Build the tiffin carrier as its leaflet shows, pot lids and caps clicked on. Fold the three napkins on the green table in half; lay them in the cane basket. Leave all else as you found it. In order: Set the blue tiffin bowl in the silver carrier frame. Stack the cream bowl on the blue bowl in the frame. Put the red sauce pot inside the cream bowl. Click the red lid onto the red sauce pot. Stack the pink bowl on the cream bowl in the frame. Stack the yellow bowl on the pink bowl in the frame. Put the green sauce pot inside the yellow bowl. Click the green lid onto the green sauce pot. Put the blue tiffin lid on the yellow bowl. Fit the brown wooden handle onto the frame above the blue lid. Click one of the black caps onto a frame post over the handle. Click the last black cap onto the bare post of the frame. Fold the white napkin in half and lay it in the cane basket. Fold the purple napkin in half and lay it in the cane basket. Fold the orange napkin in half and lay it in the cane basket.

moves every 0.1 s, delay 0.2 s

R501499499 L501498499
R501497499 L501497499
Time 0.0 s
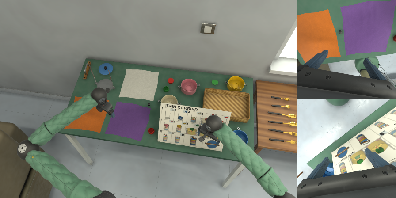C560 R571883400500600499416500555110e644842298 L413881449500600500584500445110e313852376

R500495498e497499504 L500495498e501493504
R500491498e497495504 L500491498e501490505
R501487499e497491504 L501487498e502485504
R501484499e497487504 L501483499e501482505
R501480499e497483504 L501479499e501477505
R500478498e497481504 L500478498e501475504
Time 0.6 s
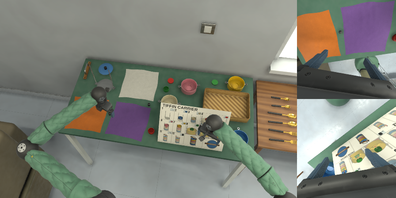C560 R571880400500600499416500555110e644839298 L413878448500600500584500445110e313850376

R500475498e496478504 L500474498e501471504
R500472498e496477504 L501472499e502470505
R501469499e496476504 L501469499e502471506
R501471499e496477504 L501470499e502472506
R501474499e496479504 L501473498e502473505
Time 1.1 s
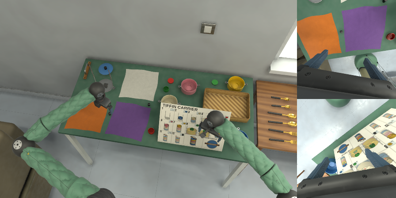C560 R571867400500600499416500555110e644827298 L413866448500600500584500445110e313838375

R501476499e496480504 L501476498e502474505
R500478499e496481504 L500478499e502475505
R500478498e496481504 L500477499e502475505
R501479498e497482504 L501478498e502476505
R501477498e497481504 L501477498e502475505
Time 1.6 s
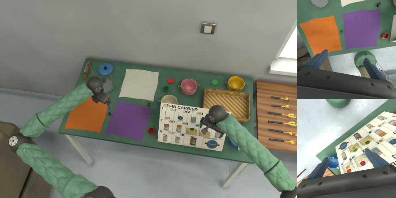C560 R571854400500600499416500555110e644814298 L413852449500600500584500445110e313825376

R501477498e496480504 L501475499e502474505
R501477499e496480504 L501476499e502474505
R501479499e496482504 L501479498e502475505
R500477499e496482504 L500477498e502475505
R500477498e496482504 L500477498e502476505
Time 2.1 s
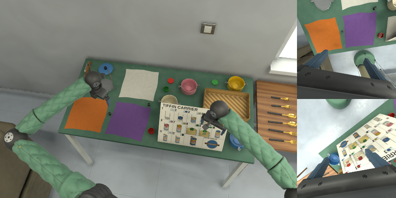C560 R571843400500600499416500555110e644803298 L413841449500600500584500445110e314814376

R501480498e496483504 L501480498e502477505
R501481498e496484504 L501480499e502478505
R501480499e496484504 L501478499e502478506
R500481499e496485505 L501480498e502479505
R500481498e496485505 L501481498e502478505
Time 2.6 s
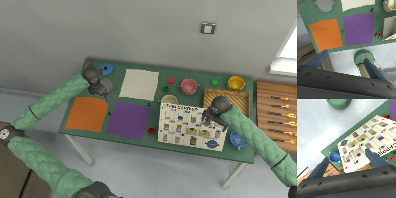C560 R571832400500600499416500555110e644792298 L413830449500600500584500445110e313803376

R501479498e496483504 L500479499e502476505
R501476498e496480504 L500476498e502475506
R501478498e496482504 L501478498e502476506
R501481498e496484505 L501480498e502477506
R501480499e496483505 L501479499e502476506
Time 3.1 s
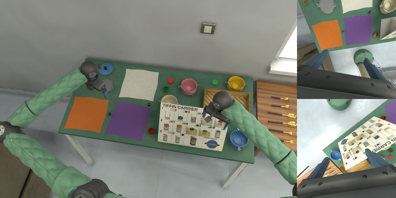C560 R571821400500600499416500555110e644782298 L413819449500600500584500445110e313793376

R500478499e496481505 L501477499e502475505
R500476498e496480505 L501475498e502473505
R501476498e496480504 L501475498e502473505
R501475498e496480504 L501476498e502473506
R501478498e496481505 L501478498e502474505
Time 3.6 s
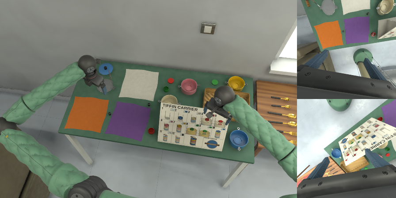C560 R571811400500600499416500555110e644771298 L413809449500600500584500445110e313782376

R501478498e496481505 L501478498e502474505
R501480499e496481505 L500478498e502473505
R501482499e496483505 L500482498e502474505
R501486498e495487505 L501486498e502480506
R501489498e496493505 L501489499e502486507
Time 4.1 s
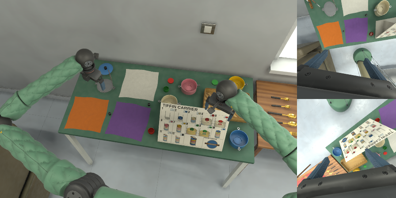C560 R571799400500600499416500555110e644759298 L413797449500600500584500445110e313770375

R501493498e495498505 L501493498e502491507
Le501493506
hold
hold
hold
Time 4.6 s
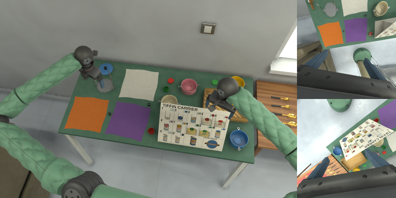C560 R571795400500600499416500555110e644755298 L413793449500600500584500445110e313765375

hold
E505501
E525504
E557508
E591513
E617517
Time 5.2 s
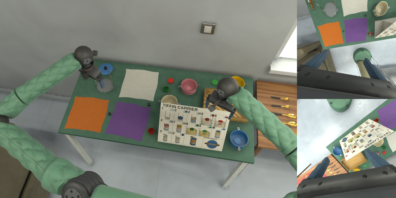C560 R571795400500600499416500555110e644755298 L413793448500600500584500445110e313765375

E627519
E621518
E597515
E562509
hold
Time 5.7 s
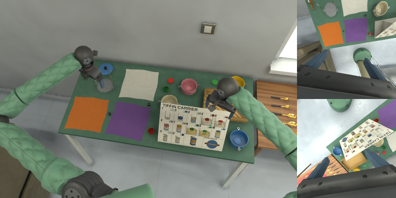C560 R571795400500600499416500555110e644755298 L413793449500600500584500445110e313765375

hold
hold
hold
hold
hold
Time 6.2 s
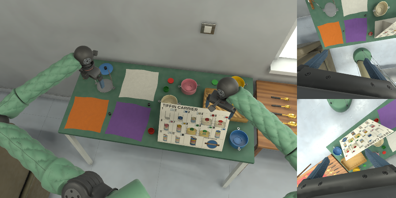C560 R571795400500600499416500555110e644755298 L413793449500600500584500445110e313765375

R502501497500503500460
R506504496500506500500
R511509493500509500500
R514512491501512500500
R517514489501515500500
R520516489500517500500
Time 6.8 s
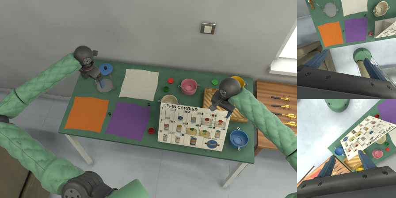C560 R575798401500600499422501563070e645756297 L413793449500600500584500445110e313765375

R521518488500518500500
R521518488500518499500
R520517488500518499500
R520517489500518500500
R520517489501518500500
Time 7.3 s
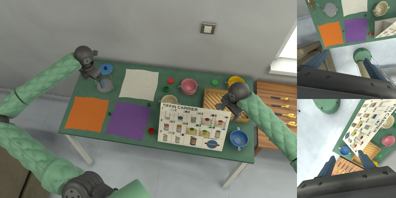C560 R587808402500600499446501584070e648761291 L413793449500600500584500445110e313765375

R520517489501517500500
R521517488500518500500
R521518488500518499500e500506501
R521517488500517499500
R521517488500517500500
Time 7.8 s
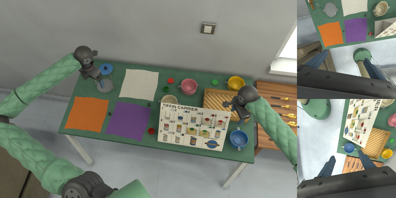C560 R599818404500600499477500597070e650766287 L413793448500600500584500445110e313765375

R520517489501518500500
R521517488501519499500
R520518488500518499500
R520518489500517500500
R518515490500516500500
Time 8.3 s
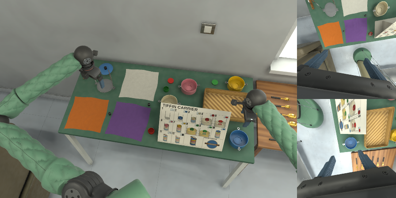C560 R612828405500600500510500599070e651769284 L413793449500600500584500445110e313765375

R516512491500514500500
R512510492500510500500
R508507494500507499500
R503502496
hold
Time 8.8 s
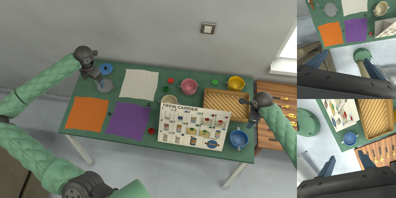C560 R621836406500600500535500594070e651774282 L413793449500600500584500445110e313766375

hold
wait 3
R500498498
R499497497
hold
hold
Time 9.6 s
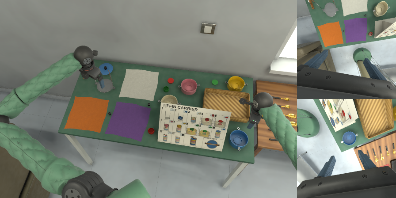C560 R622836406501600500536500593070e651774282 L413793449500600500584500445110e313765375

hold
E498501
E486502
E461503
E428505
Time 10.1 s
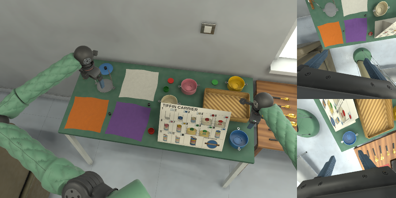C560 R622836406501600500536500593070e651774282 L413793449500600500584500445110e313766375

E395508
E370510
E356511
E354511
E364510
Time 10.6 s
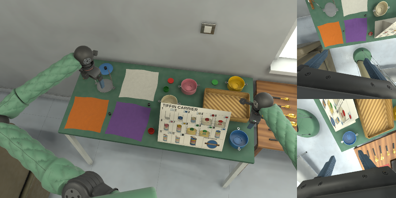C560 R622836406501600500536500593070e651774282 L413793449500600500584500445110e313766375

E386509
E420506
L501498499
hold
hold
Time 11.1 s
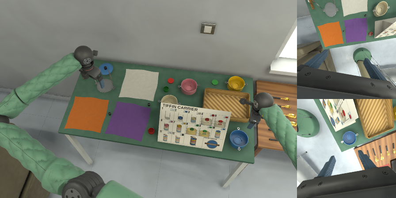C560 R622836406501600500536500593070e651774282 L413793449500600500584500445110e313766375

hold
hold
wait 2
R502502500500503501466
R503506501500506501500
R505511502500509500500
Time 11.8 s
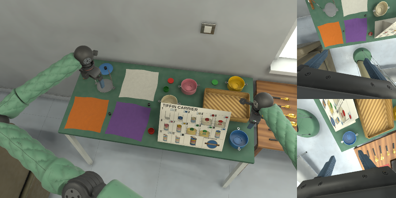C560 R622836406501600500536500593070e651774282 L413793449500600500584500445110e313765375

R506514502500512500500
R507518503500515500500
R508520504500517500500
R508521505500518500500
R507521505500518500500
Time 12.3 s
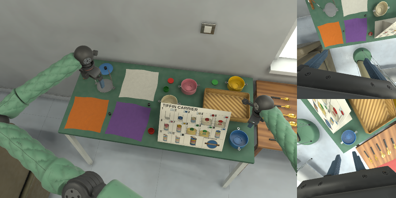C560 R625844406500600500555500583036e651777282 L413793449500600500584500445110e313765375

R507521504501517500500
R507520504501517500500
R508521504500517500500
R508521504500517500500
R507520504501517500500
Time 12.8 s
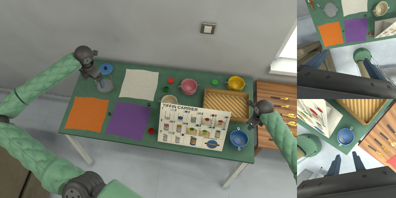C560 R630856407500600500579500561036e650783282 L413793449500600500584500445110e313765375

R508521505501518500500
R507521505500518500500e489512504
R508521505500518500500e488512505
R508520504500517500500e489512504
R508520504500517501500e489513504
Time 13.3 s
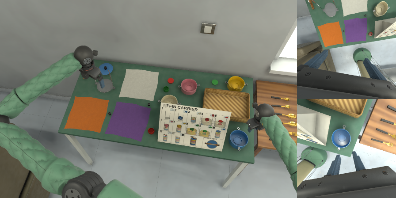C560 R634868408500600499595500532036e649789283 L413793449500600500584500445110e313765375

R507520504501517501500
R507520504501517500500
R507518504500515500500
R506515504500513500500
R504511502501510500500
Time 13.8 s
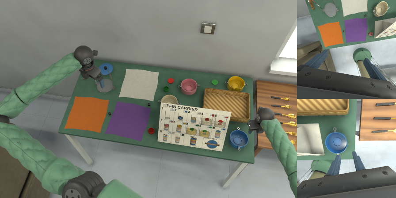C560 R639880408500600500600500500036e647795284 L413793449500600500584500445110e313766375

R503508501501507500500
R503503500500504500500
R502500499
hold
hold
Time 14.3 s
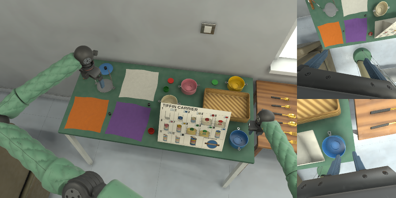C560 R641885408500600500599500486036e645798285 L413793449500600500584500445110e313766375

R500507499
R499516499
R498526499
R499532500
R498537499
R498536499
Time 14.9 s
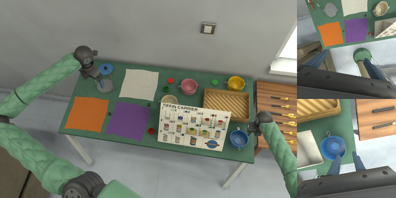C560 R641891409500600500599500486036e644801286 L413793449500600500584500445110e313766375

R498536498
R499535498
R501529499
R501520499
R500508499
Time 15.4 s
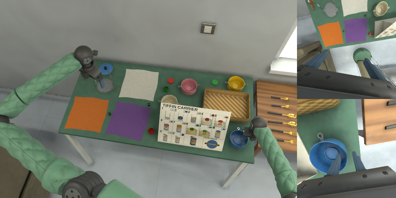C560 R639912410500600500599500486036e638811290 L413793449500600500584500445110e313766375

hold
R501499499
hold
R501499498500500500464
hold
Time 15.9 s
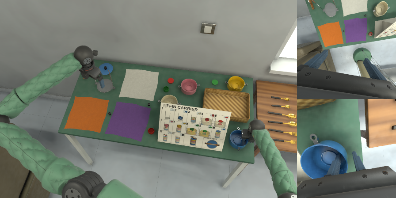C560 R639917410500600500599500486036e636814291 L413793449500600500584500445110e313766375

R501498499
hold
hold
hold
hold
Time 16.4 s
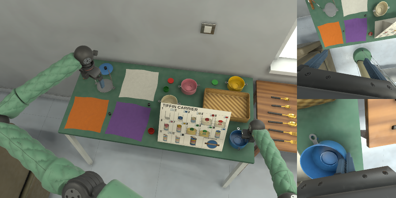C560 R639917410500600500599500486003e636814291 L413793449500600500584500445110e313766375

hold
R501491499
R501481499
R501469499
R501460499
R501452499
R501447499
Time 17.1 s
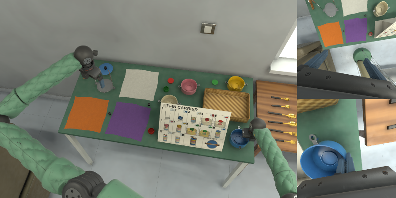C560 R639911409500600500599500486003e638811290 L413793449500600500584500445110e313766375

R500445500
R501444500
R501445499e503475506
R501445499
R501445499
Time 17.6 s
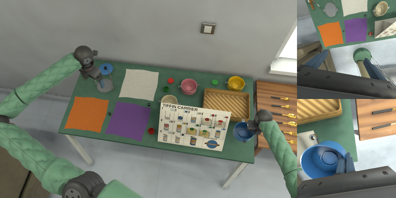C560 R639884410500600500599500486003e645798286 L413793449500600500584500445110e313766375

R499446497
R495446493500498500500
R490448489500496500500
R482451484500495500500
R475458480500494501500
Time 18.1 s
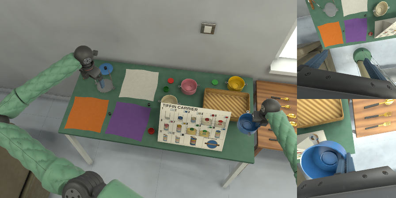C560 R638855409501600500599499487003e649785283 L413793449500600500584500445110e313766375

R467464477499492501500
R462472476499491500500
R455479477500490500500
R453486479500489500500
R451493481499489501500e468499519
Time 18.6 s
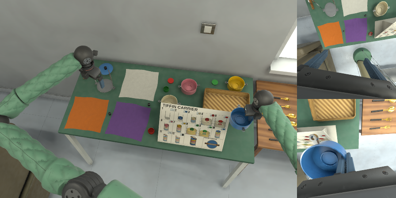C560 R620834409500600500600500500003e650777285 L413793449500600500584500445110e313766375

R449497483500490501500e466499519
R449498483500490500500
R450498483500490500500
R449498483500490501500
R449498483500490501500
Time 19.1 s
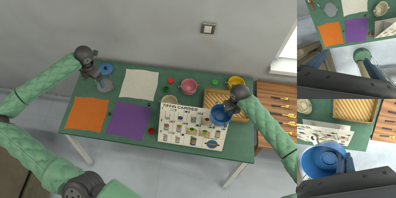C560 R592831416501600500598499520003e643775299 L413793449500600500584500445110e313765375

R449498483500490501500
R449498484500490500500
R451499484500490500500
R451498483500490501500
R449498483500490501500
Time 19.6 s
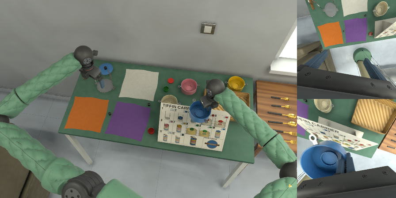C560 R564831425501600500593500538003e631776316 L413793449500600500584500445110e313765375

R449498483500490500500
R449498483500490500500
R450498483500490501500
R456498486500491501500
R462498487500492501500
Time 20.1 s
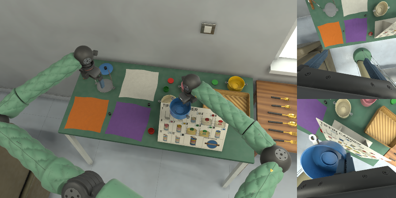C560 R536831433501600500584500554003e615776333 L413793449500600500584500445110e313765375

R472497490500494500500
R480497492500496500500
R491497496
R498498497
hold
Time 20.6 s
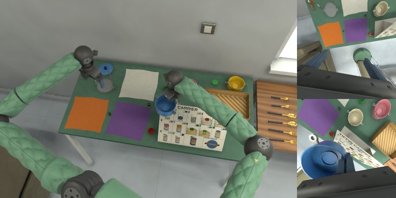C560 R518831439501600500576500565003e602776343 L413793449500600500584500445110e313765375

hold
hold
B502501502
B505504506
B509507511
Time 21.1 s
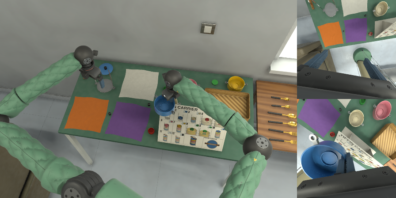C560 R517831439500600500576500565003e601776343 L413793449500600500584500445110e313765375

B513509516
B517511521
B520514525
B523517528
B525519531
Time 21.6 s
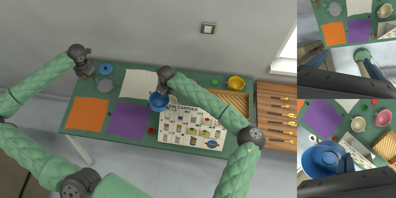C560 R507831448500600500573500568003e596776357 L403793453500600500586500449110e307765375

B528521535
B530522538
B532524540
B533525542
B532525542
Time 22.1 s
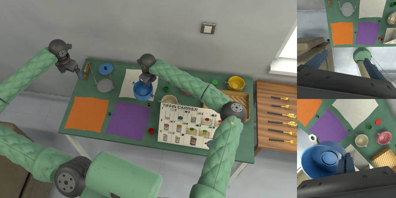C560 R482831469500600500564500577003e581776389 L378793461500600500592500460110e292765372

B534526543
B534526543
B533525542
B532524541
B531523539
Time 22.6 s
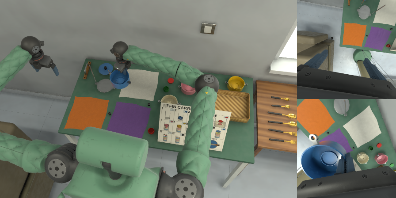C560 R445831491500600500551500586003e556776427 L344793467500600500597500475110e273765365

B529522536
B527520534
B525518532
B522516528
B519514524
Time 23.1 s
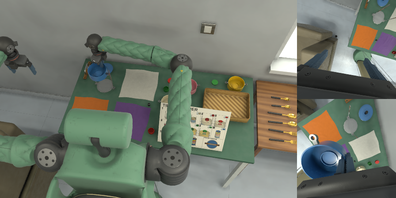C560 R409831506500600500539500592003e528776458 L312793467500600500599500489110e256765356

B516512520
B513509516
B508506511
B505504506
hold
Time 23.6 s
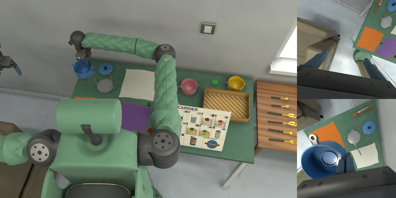C560 R387831512501600500531500595003e510776475 L293793466500600500600500497110e247765350

hold
hold
hold
hold
R502501502 L506502501
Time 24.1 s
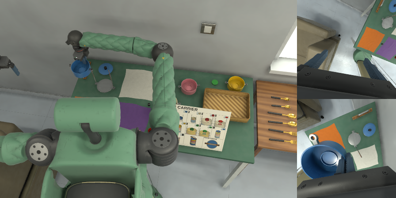C560 R384831512500600500530500596003e507776477 L292793465500600500600500498110e246765350

R505502504 L515505502501501500500
R508504508 L526508504501502500500
R509506511 L534511506501503500500
R511509514500501500500 L540515509501503500500
R512511516 L543517510502503500500
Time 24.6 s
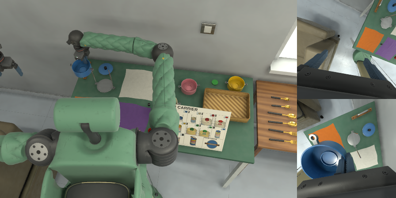C560 R385833514500600500530500595003e508777477 L296796466500600501600500497110e246764352

R511511516500501500500 L545518510502503500500e505474531
R511511516 L545518509502503499500
R511511515 L545517510502503499500
R512511516500501500500 L546519509502504500500e512465543
R512510516 L545518510502504500500e513466543
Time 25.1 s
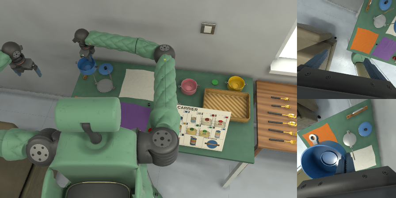C560 R391839523501600500531500595003e509779476 L319806472500600503600500492110e248753365

R512510517 L546517510502503499500e517465546
R512511517500501500500 L547519510502503499500e521462549
R512510516 L544518512502504499500e524469551
R512511516 L544518514502504499500e529468554
R511512515500501501500 L544519516502504499500e533468556
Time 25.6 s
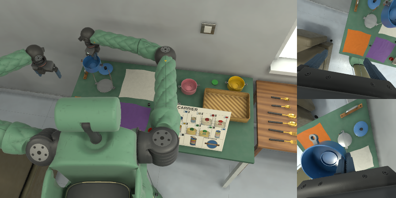C560 R397846533501600500532500595003e510782476 L343817478501600506599500485110e256735386

R508516511 L542518518503504500500e539466556
R506518507 L542518518503505499500e542470555
R504520503 L542517517503505499500e541483553
R502521500 L541518517502504499500e536497550
R500520498 L538516516502504499500e533504545
